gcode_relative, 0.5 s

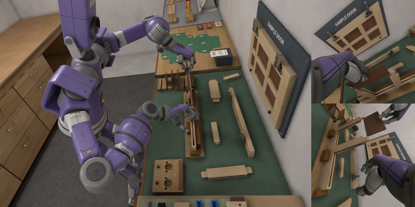R 478 -147 210, 56 -21 -80, 55 82 17, 52, tips 15 13 124, 24 80 126, 6 81 125, -10 41 66. L 479 97 329, 1 -2 -100, -100 -7 -1, 1, tips 14 -39 125, 24 -54 126, 5 -55 125, -11 -43 56. Base. Camera 502 -754 908, -18 72 -67, 98 8 -19

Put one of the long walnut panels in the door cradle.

T1 G91 G1 X0.0 Y0.0 Z0.0 A0.0 B0.0 C0.0 S52.9
T2 G91 G1 X0.3 Y0.3 Z-12.3 A0.0 B0.0 C0.0 S0.0
